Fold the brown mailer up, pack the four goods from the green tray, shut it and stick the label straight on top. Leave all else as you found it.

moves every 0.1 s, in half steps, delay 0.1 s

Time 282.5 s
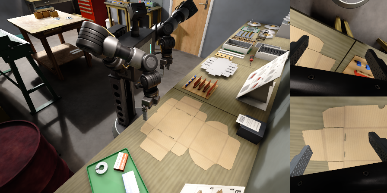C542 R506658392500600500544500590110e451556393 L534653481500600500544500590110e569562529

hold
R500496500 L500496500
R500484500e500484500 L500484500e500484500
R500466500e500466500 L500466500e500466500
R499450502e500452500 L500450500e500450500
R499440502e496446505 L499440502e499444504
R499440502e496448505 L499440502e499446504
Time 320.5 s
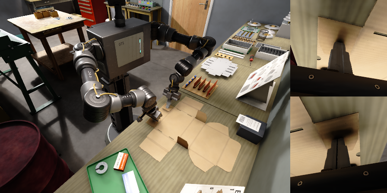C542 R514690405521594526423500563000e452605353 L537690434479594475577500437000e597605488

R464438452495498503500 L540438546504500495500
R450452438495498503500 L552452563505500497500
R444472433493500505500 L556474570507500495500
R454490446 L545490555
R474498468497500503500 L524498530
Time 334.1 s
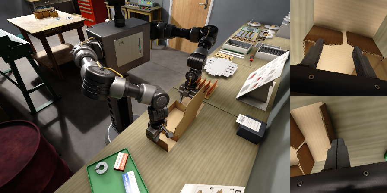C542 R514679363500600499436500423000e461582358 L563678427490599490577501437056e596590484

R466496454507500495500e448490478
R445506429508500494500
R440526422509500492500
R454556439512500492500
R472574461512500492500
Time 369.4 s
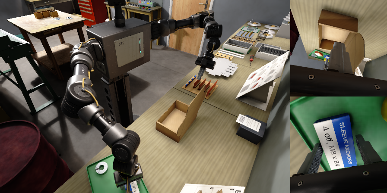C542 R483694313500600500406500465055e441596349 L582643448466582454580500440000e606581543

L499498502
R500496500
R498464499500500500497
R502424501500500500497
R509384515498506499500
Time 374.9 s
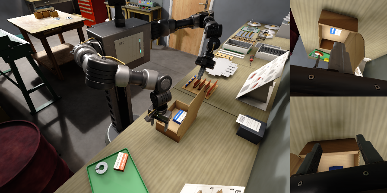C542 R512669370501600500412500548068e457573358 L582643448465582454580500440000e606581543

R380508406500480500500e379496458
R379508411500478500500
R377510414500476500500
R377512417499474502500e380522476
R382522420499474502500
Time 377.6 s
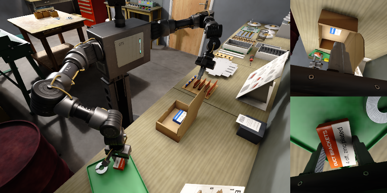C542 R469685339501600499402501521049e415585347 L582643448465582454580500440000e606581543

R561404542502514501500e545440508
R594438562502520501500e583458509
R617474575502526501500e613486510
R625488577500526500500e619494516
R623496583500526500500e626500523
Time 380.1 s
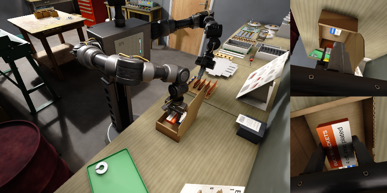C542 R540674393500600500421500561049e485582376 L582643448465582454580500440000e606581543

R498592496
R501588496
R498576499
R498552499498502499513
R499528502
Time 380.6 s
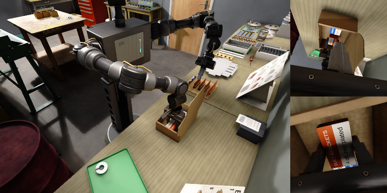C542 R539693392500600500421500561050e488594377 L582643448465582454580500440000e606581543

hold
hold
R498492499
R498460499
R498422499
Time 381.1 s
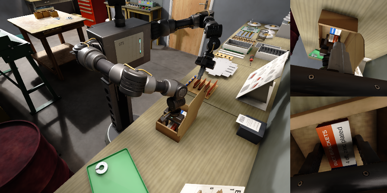C542 R539692392500600500421500562062e487594376 L582643448465582454580500440000e606581543

R494386495
R481378485e471412484
R453406453e445426463
R423446421502498501503e421452442
R400480394e396474428
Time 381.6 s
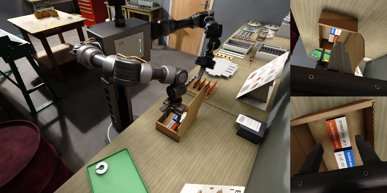C542 R534670388501600499421501562062e477578369 L582643448465582454580500440000e606581543

R395492388502500501504
R395498388500500500500
R400498389
R402500386
R405502383
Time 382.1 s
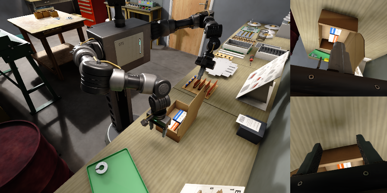C542 R511668362501600500421501561066e452576355 L582643448465582454580500440000e606581543

R407504380e415496474
R410506379499500502503
R412506378
R410506379499500502504
R410506379500500500500
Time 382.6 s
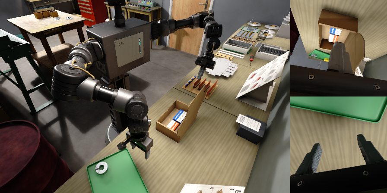C542 R490670334500600500421500561071e434577350 L582643448465582454580500440000e606581543

R412506378
R412506378
R412506378e492530494
R418514386
R425526396
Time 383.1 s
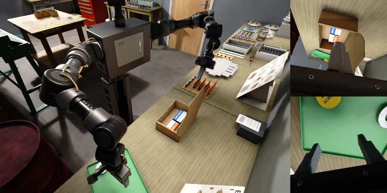C542 R469671305500600500421500561071e429582348 L582643448466582454580500440000e606580543

R452546432e536560501
R477558465e527562499
R496548492
hold
hold
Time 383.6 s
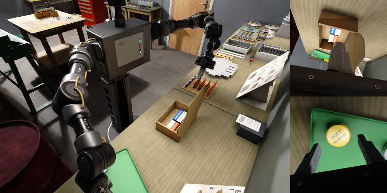C542 R460681293500600500421500561071e435593348 L582643448466582454580500440000e606581543

R500500500
hold
hold
hold
R502528501
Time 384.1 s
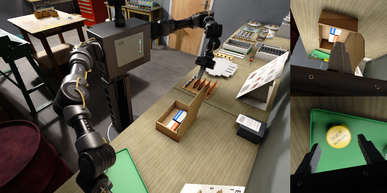C542 R460681293500600500421500561071e435593348 L582643448465582454580500440000e606581543

R502554504
R502570504e517558504
R502558501500500500481
R500536500
R500514500
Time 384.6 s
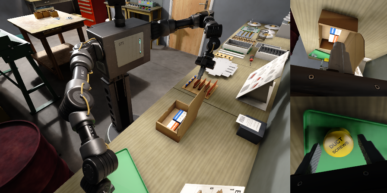C542 R461693294500600500421500561063e438603349 L582643448466582454580500440000e606581543

R500502500
R500494500
R500462500500500500496
R502424501
R510388513
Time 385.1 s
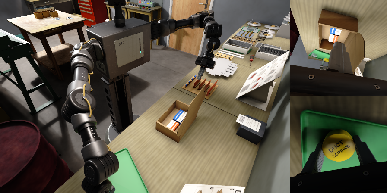C542 R461690293500600500421500561055e436599348 L582643448465582454580500440000e606581543

R523378535
R548404568
R569444599e463444501
R587478618e485460503
R590492623e506468505
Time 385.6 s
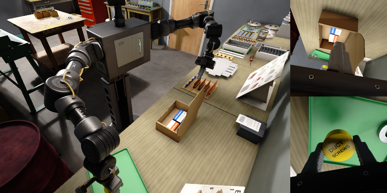C542 R470669307500600499421501561055e427583348 L582643448465582454580500440000e606581543

R592498628e528472507
R593498629e542480509
R592498628e552490509
R592500628e567494513
R592500628e579482521
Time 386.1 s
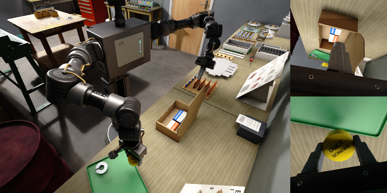C542 R491668336500600499421501561055e437579350 L582643448465582454580500440000e606581543

R592500625e589482527
R594498624e595488532
R594498622e599500537
R597498621e605506545
R598500617e606504554
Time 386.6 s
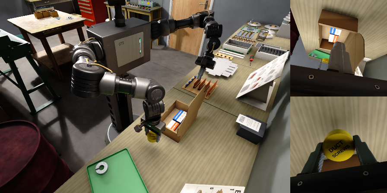C542 R513668365500600499421500561055e459577358 L582643448466582454580500440000e606581543

R601498617
R602500618
R601500617e608490589
R600500614e605488599
R600498611e600492608
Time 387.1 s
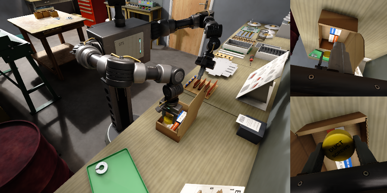C542 R536669392500600500421500561055e485576376 L582643448466582454580500440000e606581543

R597500611e590514605
R575516588e570522589
R548528558e546528561
R522526523e521522528
R508512506
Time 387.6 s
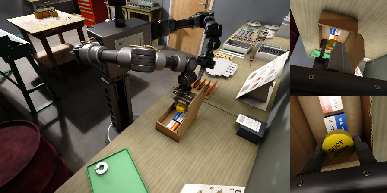C542 R554672413500600500421500561055e500581395 L583643448465582454580500440000e606581543

hold
hold
hold
R500524500
R498548499
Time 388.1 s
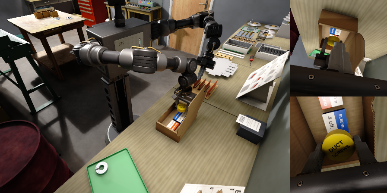C542 R555673413500600500421500561055e500582395 L582643448465582454580500440000e606581543

R498566499
R501562498
R500550500
R500536500500500500513
R497520500
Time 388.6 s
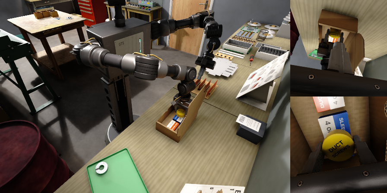C542 R555686413500600500421500561055e501591396 L582643448465582454580500440000e606581543

R498508499
hold
hold
hold
hold
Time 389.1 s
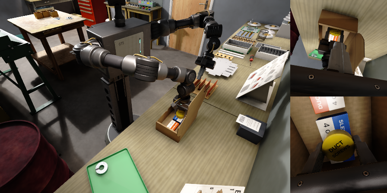C542 R555688412500600500421500561067e501592396 L582643448465582454580500440000e606581543

R500500500
R500494500
R500462500
R497426497
R478402479498496499500
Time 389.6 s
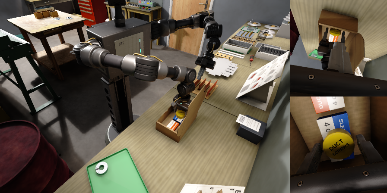C542 R555682412500600500421500561068e501588395 L582643448465582454580500440000e606581543

R451408459500494500500e450424441
R418436430500490500500e426434413
R396470409502486501500
R385492397502484501500
R383498396500484500503
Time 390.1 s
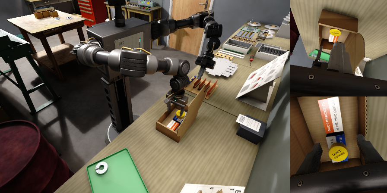C542 R537669396500600500416500554068e484576376 L582643448465582454580500440000e606581543

R384498399500484500500
R382498400499484502500e383480425
R382498400500482503500
R383498403500480503500
R379500405502478501500
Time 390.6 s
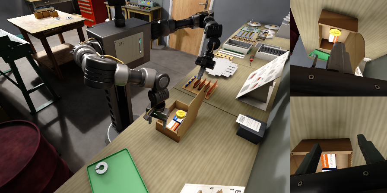C542 R509668373500600500409500541071e456572358 L582643448465582454580500440000e606581543

R375502410500478500500
R372506413500476500503e367496466
R373508416499474502500e374496477
R371506417499472502500e369508483
R372506420500470500500e365526487
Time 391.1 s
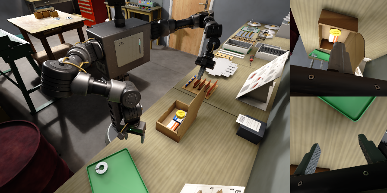C542 R480670352500600500402500522074e425572350 L582643448465582454580500440000e606581543

R371508417500470500500
R370510416500472500500
R376518421499472502500
R390528432499476502503
R427546453499482502500e447538505
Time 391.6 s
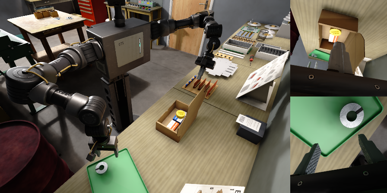C542 R451673334500600500400500500074e398579350 L582643448466582454580500440000e606581543

R462558477e477540499
R491546492e498530496
R498522499
hold
hold
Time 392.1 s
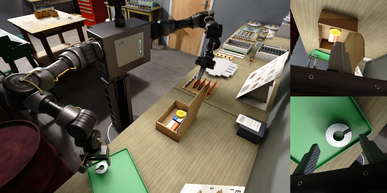C542 R446681331500600500400500496077e395585350 L582643448465582454580500440000e606581543

hold
hold
hold
R500530497e500524497
R500556497e502540494
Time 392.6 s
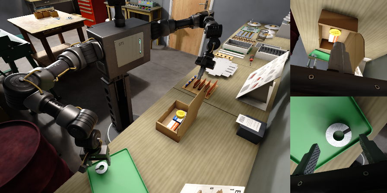C542 R446682331500600500400500496077e395585350 L582643448465582454580500440000e606581543

R498572499
R500558497498500499478
R500536500
hold
hold
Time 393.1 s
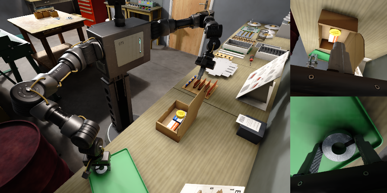C542 R446694330500600499400500496057e397593349 L582643448465582454580500440000e606580543

R500492500500500500497
R500458500
R504418501501500498496
R518384510501504498500
R538376526500508500500
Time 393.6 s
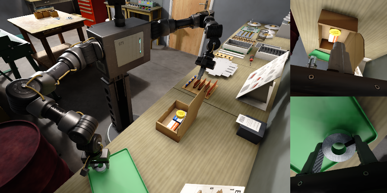C542 R447682330501600500400501497057e394587350 L582643448465582454580500440000e606580542

R576404547499516502500e548448495
R609444566502524501500e587460489
R631480580502530501500e618476486
R637490582502532501500e631476492
R636496584500532500500e639474501
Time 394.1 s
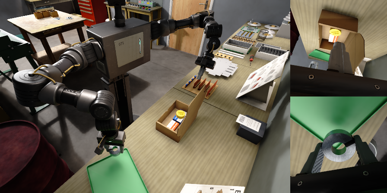C542 R471669345500600499401500516057e414579348 L582643448465582454580500440000e606581543

R635494585501532498500e642478511
R635494585501532498500e638490518
R635494585501530498500e640498528
R632498585500528500500e637502535
R629498588500526500500e636506545
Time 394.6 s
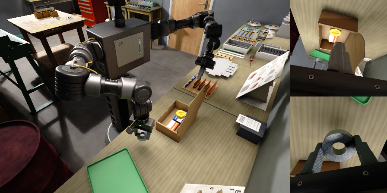C542 R505668367500600500409500541057e447576353 L582643448466582454580500440000e606581543

R628498593501526498500e635494560
R626496596500524497500e630488571
R624494595498524499500e626492580
R618500592498522499500e616506583
R595516573500518500500
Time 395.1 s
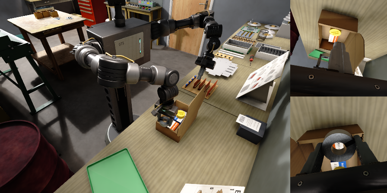C542 R531668387500600500418500557057e477576370 L582643448466582454580500440000e606581543

R563528547501510498500
R529524521501506498500
R508512506
hold
hold
